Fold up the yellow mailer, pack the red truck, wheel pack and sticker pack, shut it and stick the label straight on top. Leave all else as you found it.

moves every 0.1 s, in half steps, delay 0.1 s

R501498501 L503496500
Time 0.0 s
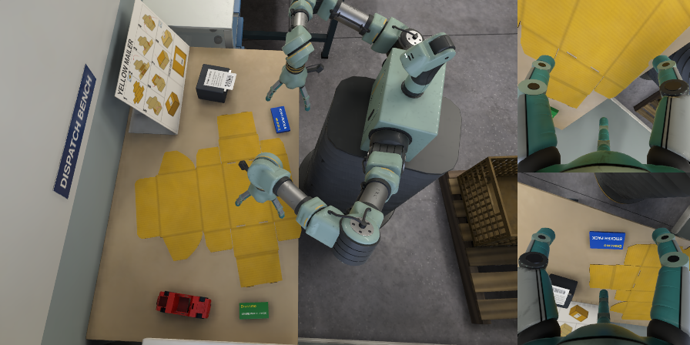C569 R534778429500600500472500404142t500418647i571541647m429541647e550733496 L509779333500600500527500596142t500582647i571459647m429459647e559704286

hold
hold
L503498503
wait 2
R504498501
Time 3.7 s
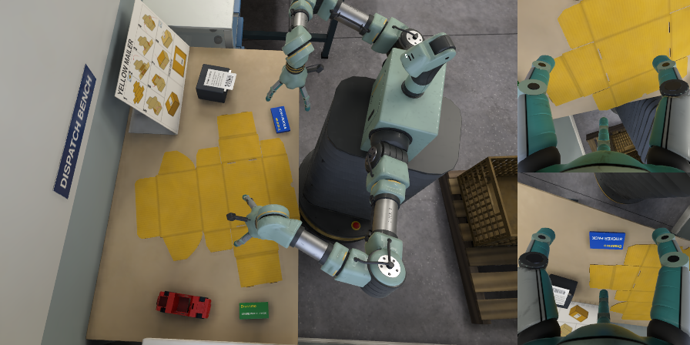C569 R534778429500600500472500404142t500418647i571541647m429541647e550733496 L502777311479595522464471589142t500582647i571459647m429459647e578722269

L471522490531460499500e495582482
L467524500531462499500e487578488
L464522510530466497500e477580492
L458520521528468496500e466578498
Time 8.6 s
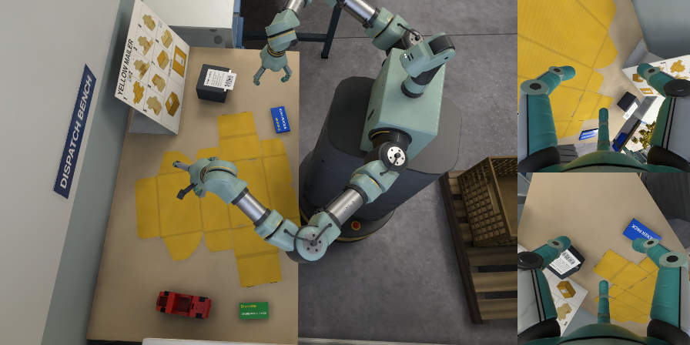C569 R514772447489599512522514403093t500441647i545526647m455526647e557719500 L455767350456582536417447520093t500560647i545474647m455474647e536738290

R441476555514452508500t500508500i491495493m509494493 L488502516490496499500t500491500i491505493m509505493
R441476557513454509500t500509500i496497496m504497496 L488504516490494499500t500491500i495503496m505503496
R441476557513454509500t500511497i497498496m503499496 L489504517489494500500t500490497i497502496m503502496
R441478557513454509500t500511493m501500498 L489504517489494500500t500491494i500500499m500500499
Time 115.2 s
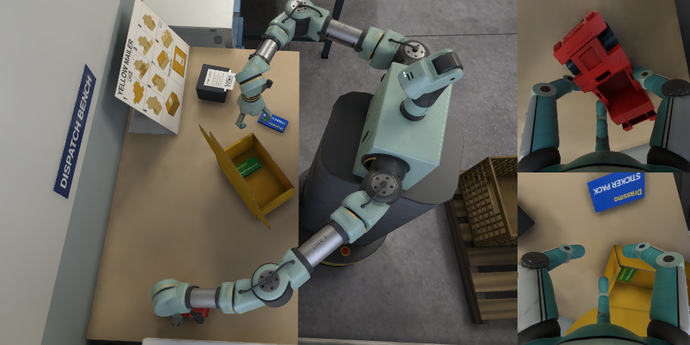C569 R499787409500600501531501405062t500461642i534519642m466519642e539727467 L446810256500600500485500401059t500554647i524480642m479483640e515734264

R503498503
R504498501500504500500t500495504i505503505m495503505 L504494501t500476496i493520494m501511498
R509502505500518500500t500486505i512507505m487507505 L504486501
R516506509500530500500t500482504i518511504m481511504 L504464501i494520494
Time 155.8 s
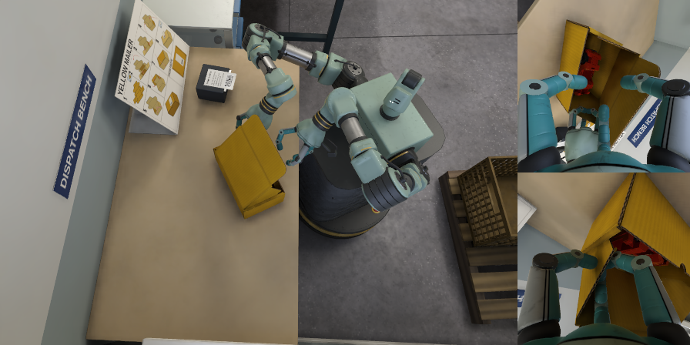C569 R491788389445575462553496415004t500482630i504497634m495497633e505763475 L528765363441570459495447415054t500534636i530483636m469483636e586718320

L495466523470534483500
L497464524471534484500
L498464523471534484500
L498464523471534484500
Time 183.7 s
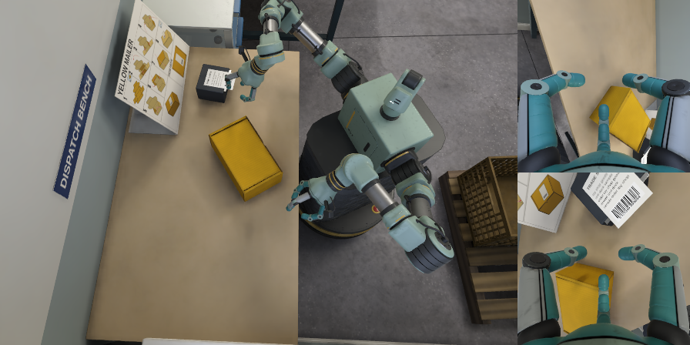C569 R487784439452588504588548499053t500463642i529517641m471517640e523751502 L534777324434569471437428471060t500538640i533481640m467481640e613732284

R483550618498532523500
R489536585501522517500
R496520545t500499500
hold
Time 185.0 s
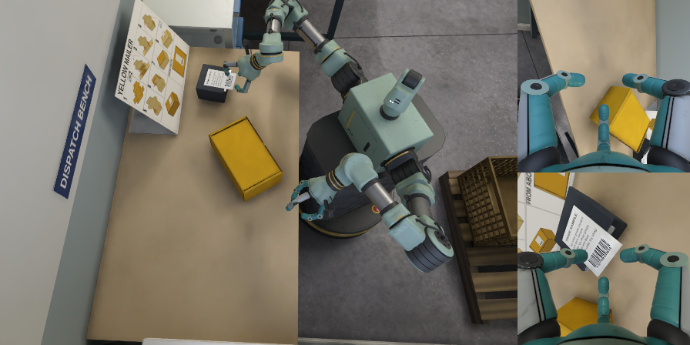C569 R482798458443581512580559484050t500467634i529516634m472516634e530766518 L534777324435569470437428471060t500538640i533481640m467481640e613732285

R475514507t500502498i496498499m504498499
R473504505t500503499i495497500m505497500
R480500504t500504499
R490500502t500504500i496497500m504498500
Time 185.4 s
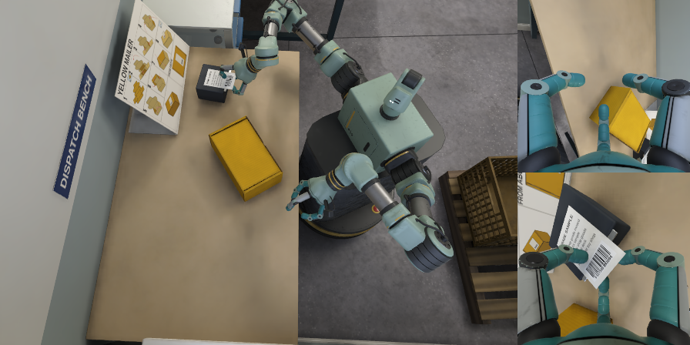C569 R478803458443581512580558484042t500468633i524514633m476514633e529768518 L534777324435569470437428471060t500538640i533481640m467481640e613732285

R500498500i495497500m505497500
R504500498t500506500
R507498498i495498500m504497500
R507496498t500505500i495498500m505497500
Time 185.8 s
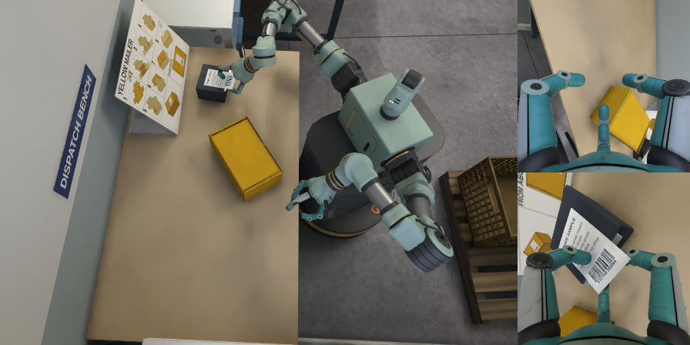C569 R477803459443581512580558484030t500473633i519511633m482511633e529768518 L534777324435569470437428471060t500538640i533481640m467481640e613732285

R507494498t500504500i495497500
R506492500t500504500i496497500m505498500
R504492498t500505500i496497500m505497500
R504490498t500505500i495497500m505497500
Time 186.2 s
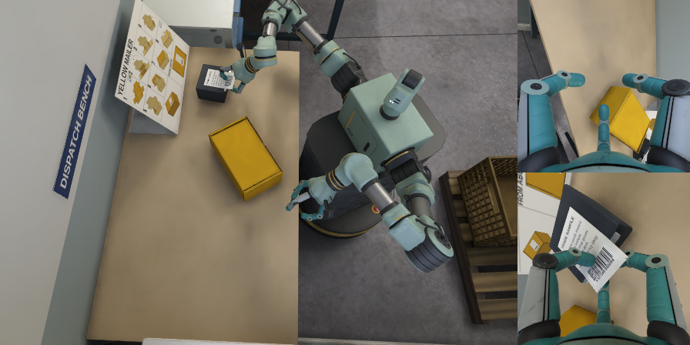C569 R478803458443581512580558484019t500479633i513508633m486508633e529768518 L534777324435569470437428471060t500538640i533481640m467481640e613732285

R504490498t500505500i495497500m505497500
R504490498t500505500i495497500m505497500
Rt500505500i495497500m505497500
R506494500t500501499i497498499m503499499
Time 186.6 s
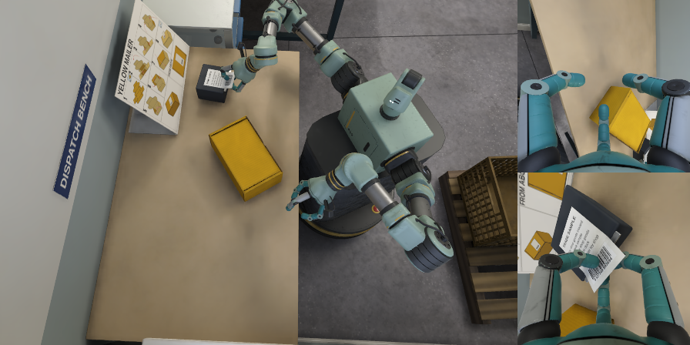C569 R478802458443581512580559484007t500485633i508505633m492505633e529768518 L534777324435569470437428471060t500538640i533481640m467481640e613732285

Rt500504497i495497496m505497496
Ri496498495
Rt500505497i494497495m506497495
Ri494498496m506497496
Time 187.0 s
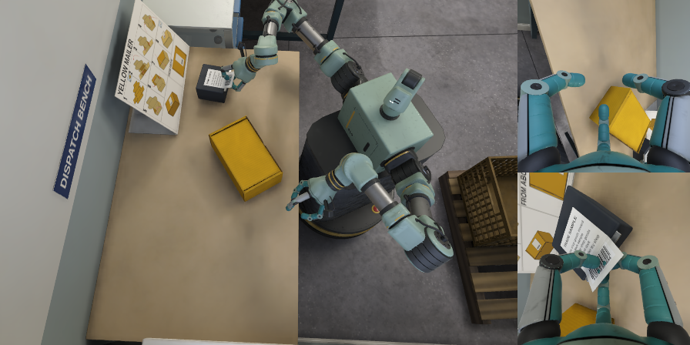C569 R478801458443581512579559484004t500485633i507503633m493503633e529768518 L534777324435569470437428471060t500538640i533481640m467481640e613732285

hold
hold
R503496500
R500490500
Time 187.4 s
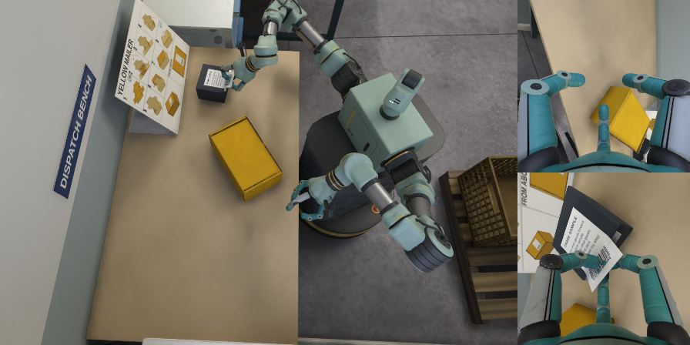C569 R478801458442581512579559484003t500485633i507503633m493503633e529768518 L534777324435569470437428471060t500538640i533481640m467481640e613732285

R496480502
R490468502
R486458503t500504498i494498496
R482454502i493498495m507497495
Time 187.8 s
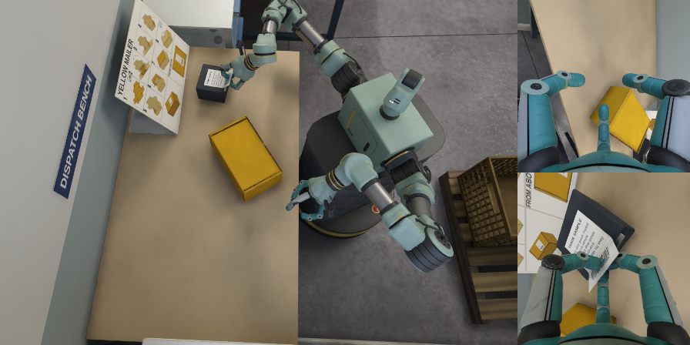C569 R477799459443581512580558484001t500488631i507502633m493502633e529767517 L534777324435569470437428471060t500538640i533481640m467481640e613732285

R480452504t500504498i492497495m508497495
R479454505t500504498i491497494m509496494
R479454505t500505497
R480454504i490496493m510496493
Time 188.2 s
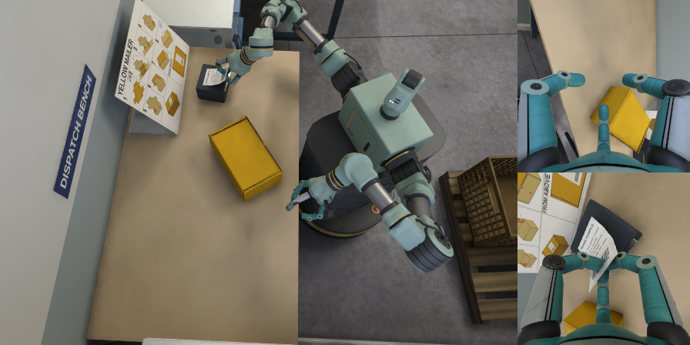C569 R473791459443581512580558484001t500489631i507502633m494502633e529764516 L534777324435569470437428471060t500538640i533481640m467481640e613732285

R480452504t500506497i489496492m511495492
R483448503t500506496i488495491
R486436503t500507496m512494491
R493418502t500507495i487494490m513494490
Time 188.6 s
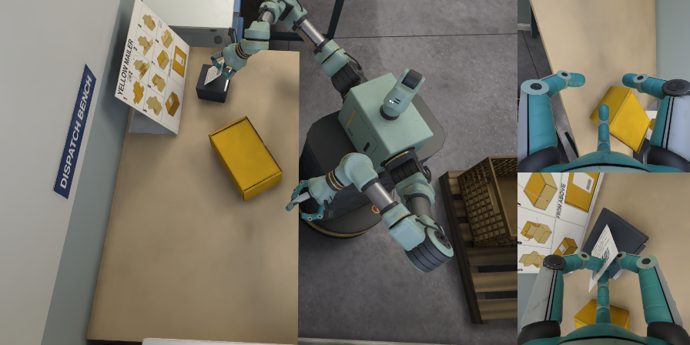C569 R470784460443581511580558484000t500489632i507502633m494502633e529760514 L534777324435569470437428471060t500538640i533481640m467481640e613732285

R499420501t500508495i486494489m514493489
R501442499m514493488
Rt500509494i485493488m515493488
hold
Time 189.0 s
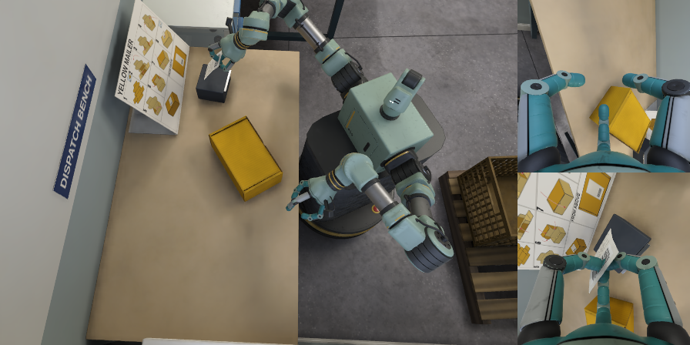C569 R469773460443581511580558484000t500490632i506502633m495502632e529754512 L534777324435569470437428471060t500538640i533481640m467481640e613732285

hold
hold
R513494460500488500500
R520490420500476497500
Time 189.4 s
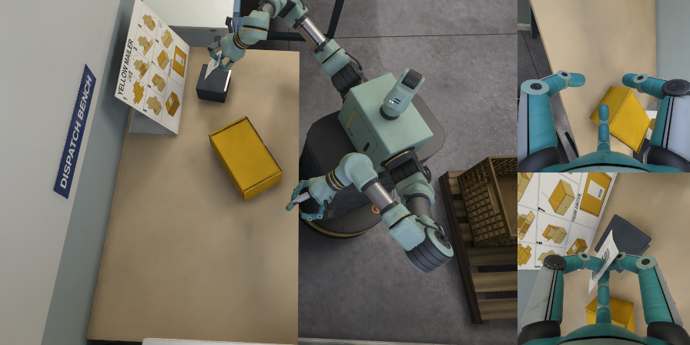C569 R469773460443581512580558484000t500490631i506502633m495502632e529754511 L534777324435569470437428471060t500538640i533481640m467481640e613732285

R528488384501466496500
R530486373501464496500
R532488371501466496500
R533488373500466494500
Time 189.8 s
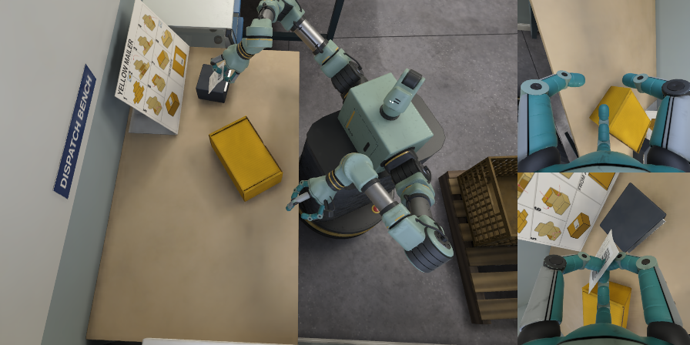C569 R473771443443582502582557498000t500490631i506502633m495502632e525750505 L534777324435569470437428471060t500538640i533481640m467481640e613732285

R533490373500468494500
R533490373500470494500
R533492373501470496500
R533492373500470497500
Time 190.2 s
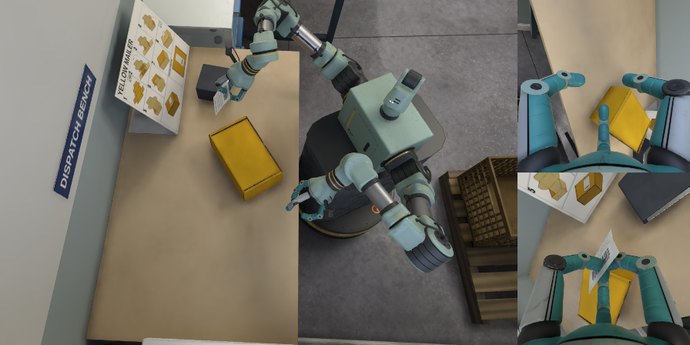C569 R478770422446584493583554513000t500490631i506502633m495502632e519746493 L534777324435569470437428471060t500538640i533481640m467481640e613732285

R533494373500472497500
R532494371498472496500
R532496371500472494500
R529496371500472494500
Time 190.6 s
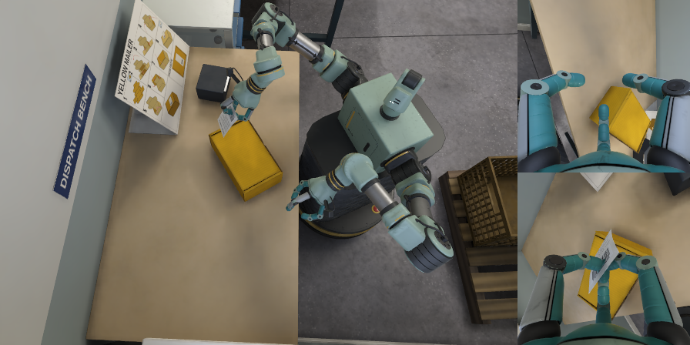C569 R483770401450585485581552526000t500490631i506502633m495502632e515743478 L534777324435569470437428471060t500538640i533481640m467481640e613732285

R529498371501472496500
R526500380500472497500
R521500413
R512500454499488499500
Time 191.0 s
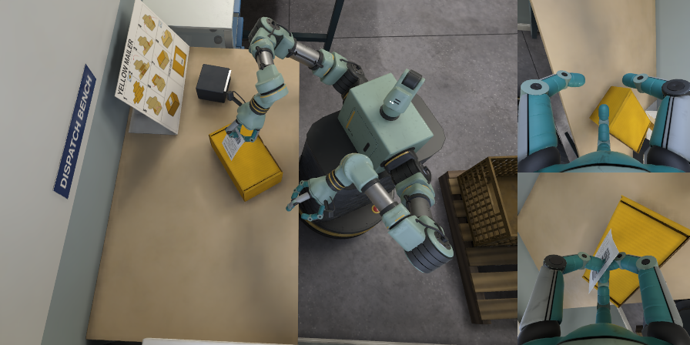C569 R488770380455587479577550539000t500490631i506502633m495502632e512741461 L534777324435569470437428471060t500538640i533481640m467481640e613732285

R505498486
hold
hold
hold
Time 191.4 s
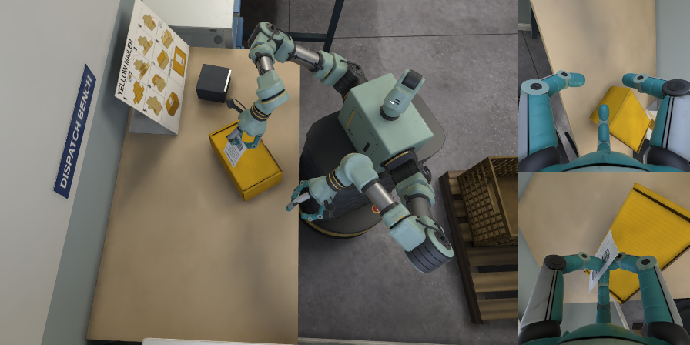C569 R489770376456587477576550542000t500490631i506502633m495502632e512741456 L534777324434569470437428471060t500538640i533481640m467481640e613732285

hold
hold
R500498506
hold
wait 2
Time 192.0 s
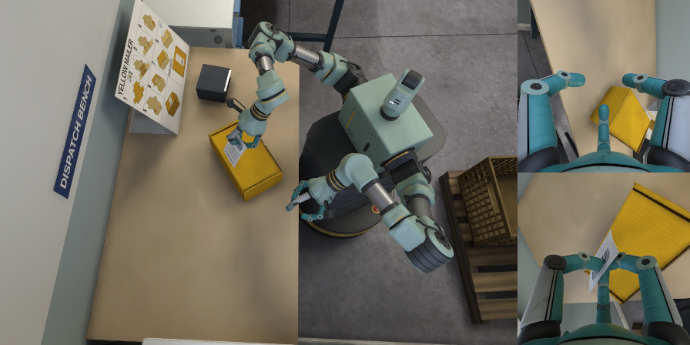C569 R489770377456587477576550541000t500490631i506502633m495502632e512741457 L534777324434569470437428471060t500538640i533481640m467481640e613732285

hold
R501518501501500501500
R502538504504500501500
R509552508510500490500
R520548513513500480500
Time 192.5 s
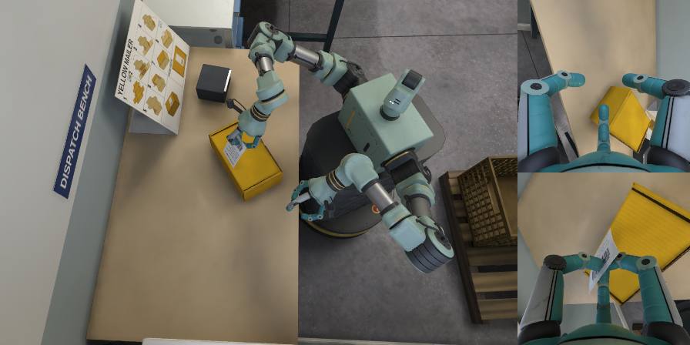C569 R489772377456587477576550542000t500490631i506502633m495502632e511742457 L535777324434569470437428471060t500538640i533481640m467481640e613732285

R529542516517500467500
R530538517518500462500
R529536516520500458500
R525536515520500458500
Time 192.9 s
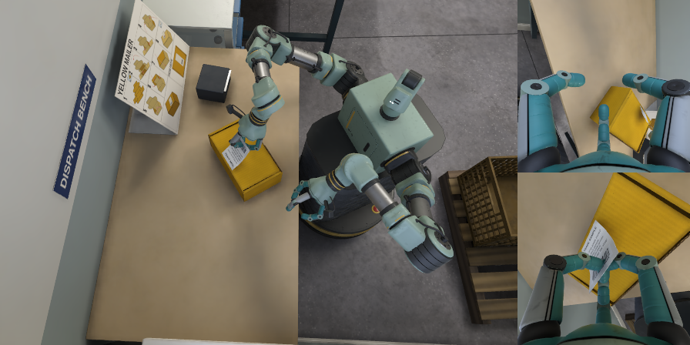C569 R492780379468594485582535545000t500490631i506502633m495502632e510744456 L534777324435569470437428471060t500538640i533481640m467481640e613732285

R522538512520500458500
R517538511520500461500
R512540508520502461500
R509540505520500461500
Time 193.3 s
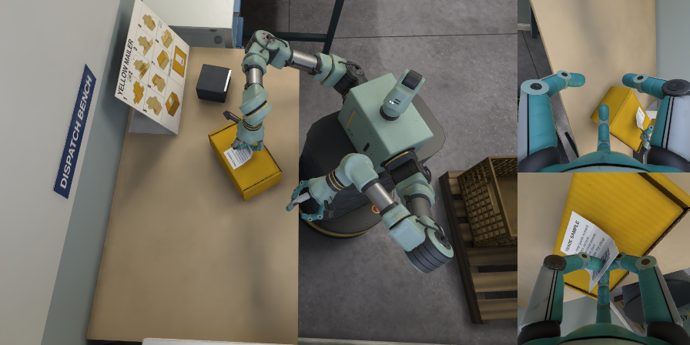C569 R496787382491599496587510548000t500490631i506502633m495502632e509746452 L534777324435569470437428471060t500538640i533481640m467481640e613732285

R506540503517500464500
R503536503514500470500
R503530503
R503534503
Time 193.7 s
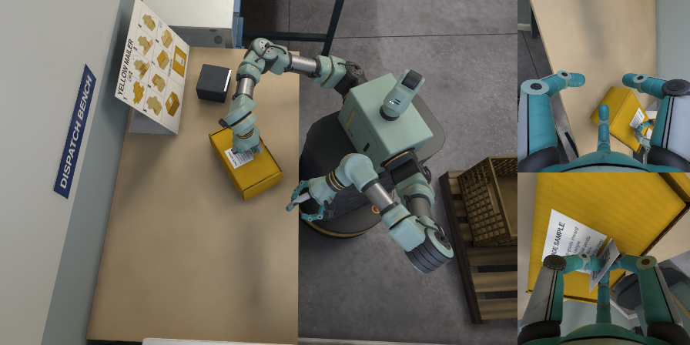C569 R498793382511599506587488548000t500490631i506502632m495502632e508748446 L534777324435569470437428471060t500538640i533481640m467481640e613732285

R503534503504500496500
hold
hold
hold
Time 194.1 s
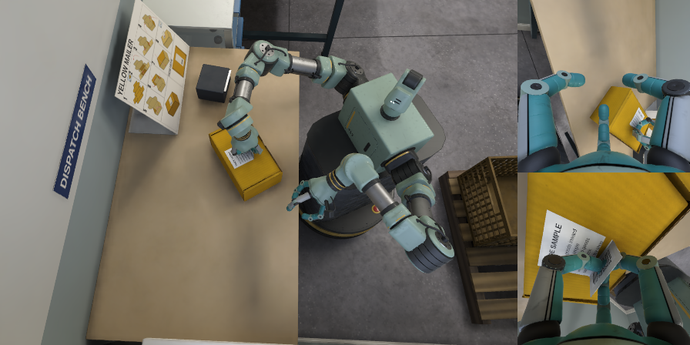C569 R498794382514599508587484547000t500490630i506502631m495503631e508749444 L535777324434569470437428471060t500538640i533481640m467481640e613732285

hold
hold
R506518505t500504498i492496495m507496495
R509518508t500499500i499500500m501500500
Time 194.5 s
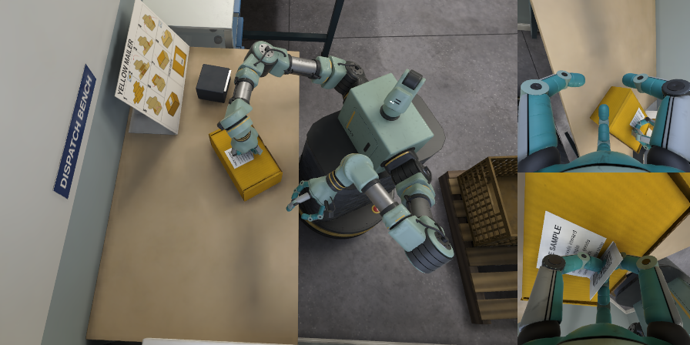C569 R498795382515599508587483547000t500490630i506502632m495503631e508750444 L535777324434569470437428471060t500538640i533481640m467481640e613732285

R513516509t500498500i501501500m499501500
R519514512t500498500i502502500m498502500
R520514513t500497501i504502500m497502500
R523512516t500492502i510506500m490506500
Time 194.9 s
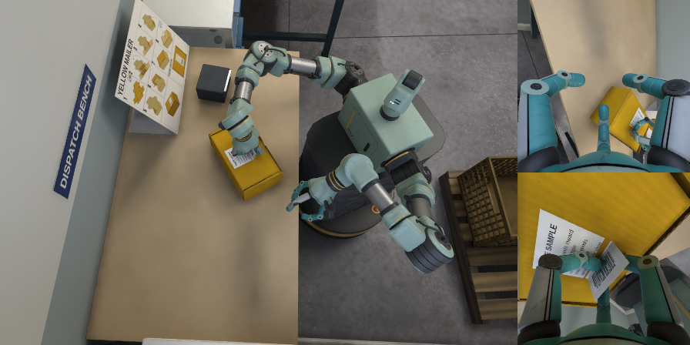C569 R499796383514599508587484547002t500487629i507503632m494504632e507750445 L535777324434569470437428471060t500538640i533481640m467481640e613732285

R522510515t500480504i518510501m484509501
R522506515t500473510i528517505m477513506
R519500512t500460518i533521508m480511509
R516496512t500461517i530522507
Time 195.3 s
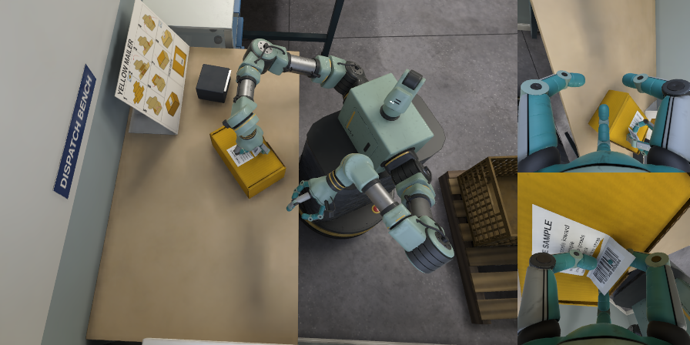C569 R502796384514599507587485547027t500478628i518507633m479512633e507751448 L535777324434569470437428471060t500538640i533481640m467481640e613732285

R510496510t500464513i512509504
R503504506i496498501
R497510503t500472506i490494501
Rt500480503
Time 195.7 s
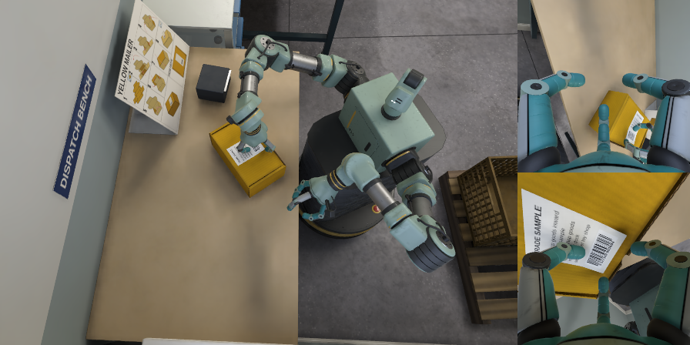C569 R505792386514599507587485547068t500461640i542524640m466519640e508749449 L535777324434569470437428471060t500538640i533481640m467481640e613732285

Rt500484502
R496518502t500485502
Rt500486503
R496516502t500486504
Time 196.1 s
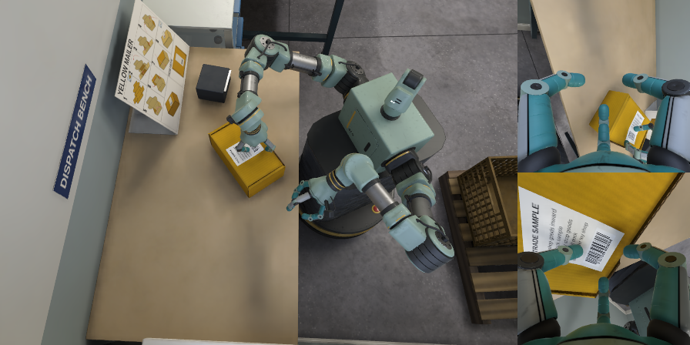C569 R505792386514599507587485547063t500459640i534520641m466519641e508748449 L535777324434569470437428471060t500538640i533481640m467481640e613732285

R496506502t500485505
R497492503t500485505
R494486503499496501500t500485505
R489494503492492512500t500488504
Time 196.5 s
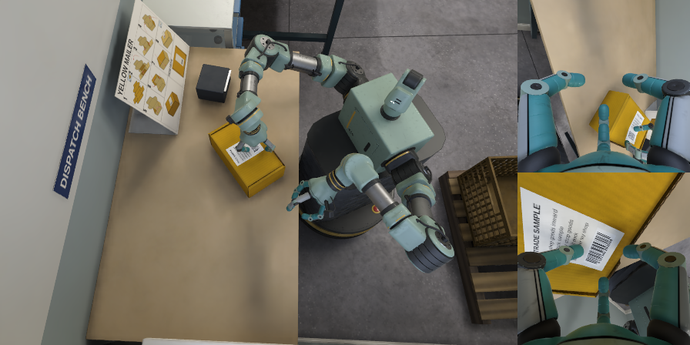C569 R505791386514599508587484547064t500458642i534520641m466519641e508748449 L535777324434569470437428471060t500538640i533481640m467481640e613732285

R486502503487486523500t500494503
R485508505483484530500t500499501
R487512505484484526500t500502501
R492518503489490517500t500507499
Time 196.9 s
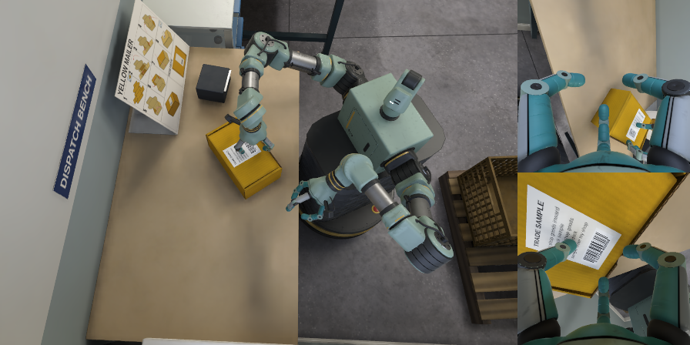C569 R502791386504600503585495553071t500447647i534520641m466519641e508748452 L534777324435569470437428471060t500538640i533481640m467481640e613732285

R496522502t500511496
R499528501t500512494
R503528503t500512494
hold
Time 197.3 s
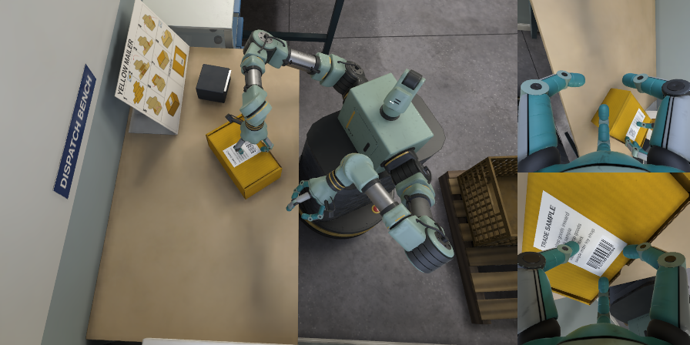C569 R500793386496600497582505557067t500454643i534520641m466519641e507750456 L535777324434569470437428471060t500538640i533481640m467481640e613732285

R503510503t500506500i496498500m503499500
R501494501t500505500i492497499m507498499
R481484488i493498499m506498499
R449482467t500502501i497499500m503499500
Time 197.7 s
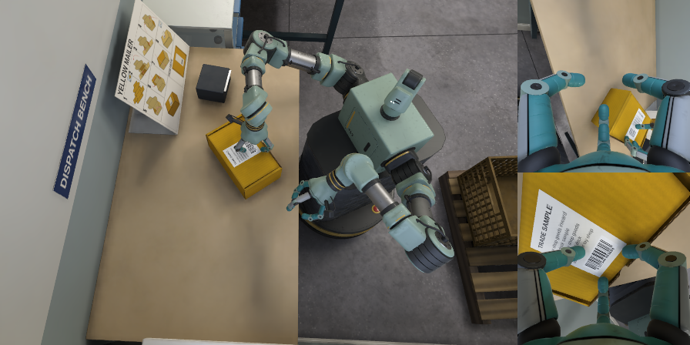C569 R501794386496600498582505557057t500462640i532518640m468518640e507750456 L535777324434569470437428471060t500538640i533481640m467481640e613732285

R436486457t500496501i505503502m495503502
R452502466i506503502
R477516484t500497500
R494522497i502501500m498501500
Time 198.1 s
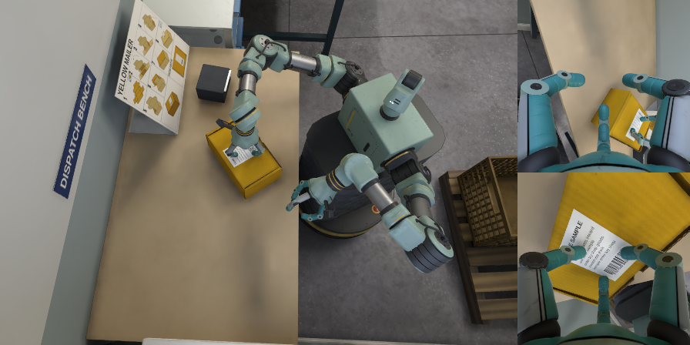C569 R493792380497600498582503557058t500462641i532518641m468518641e508748449 L534777324435569470437428471060t500538640i533481640m467481640e613732285

R500520503
R500520503
R499510501
R499494501t500498501i501501501
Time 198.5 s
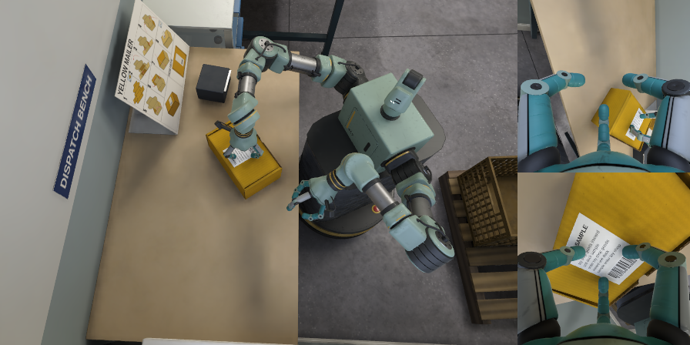C569 R492793380496600497582505557060t500462640i533519640m467519640e507749449 L535777324434569470437428471060t500538640i533481640m467481640e613732285

R488486495m499501501
R471484484i501501501
R456484471
R448486462
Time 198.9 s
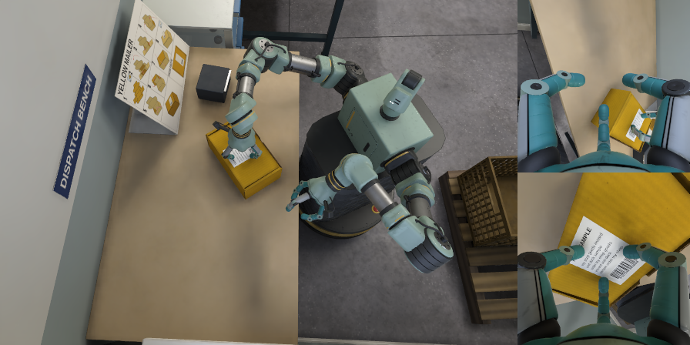C569 R490792379497600498582503557063t500461641i534520641m466520641e508748447 L534777324435570470437428471060t500538640i533481640m467481640e613732285

R452496466
R469508480t500501500
R486520492i500499500
R497524500
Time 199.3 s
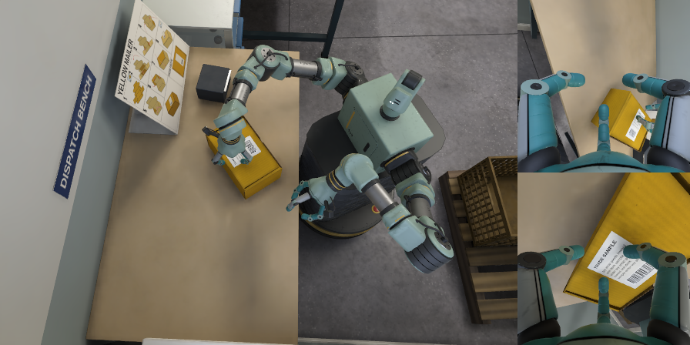C569 R482792373497600498582503557063t500461641i534520641m466520641e509748438 L534777324435569470437428471060t500538640i533481640m467481640e613732285

R500520503
Rm501500501
R499518501
Ri499501502
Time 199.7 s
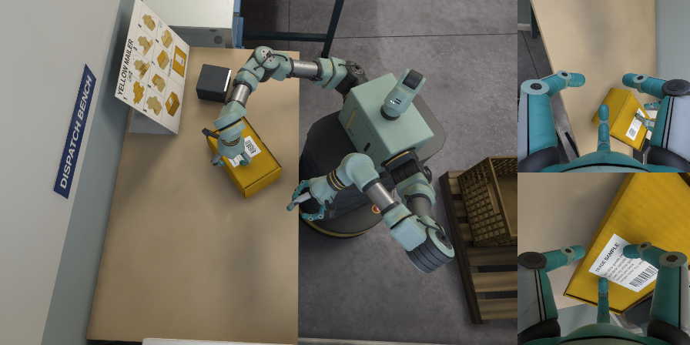C569 R482793373497600498582504557062t500461641i534519640m466519640e509749438 L535777324434569470437428471060t500538640i533481640m467481640e613732285

hold
hold
R502478504m501501502
R509442508
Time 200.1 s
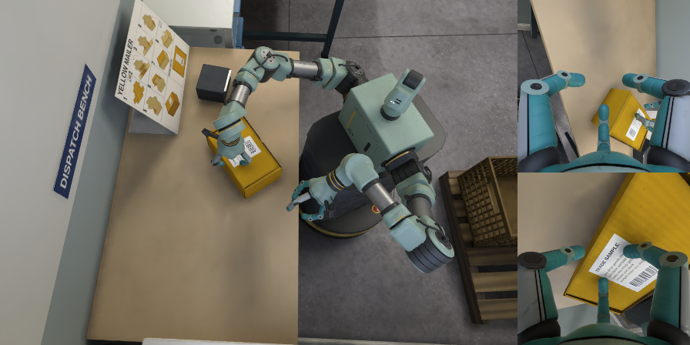C569 R482793373497600498582503557062t500461641i535519640m466519640e509749438 L535777324434569470437428471060t500538640i533481640m467481640e613732285

R528414520i498501502m501501502
R554398536i499500500m501500500
R574406549i500500499m500500499
R583416558
